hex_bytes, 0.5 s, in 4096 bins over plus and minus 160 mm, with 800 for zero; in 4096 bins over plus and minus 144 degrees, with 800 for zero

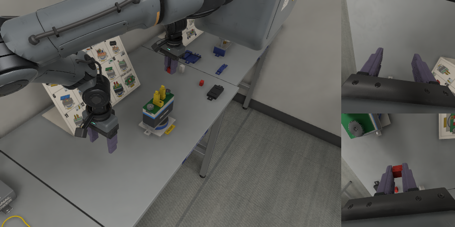R 57 687 987, 0 100 0, -77 0 64, 21. L -153 685 565, 0 100 0, -84 0 54, 65. Base. Camera 858, 6 69 72, 100 -8 0

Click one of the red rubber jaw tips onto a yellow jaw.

DDE57E5878027FF7ACDFA8008008008008008004FB800800800
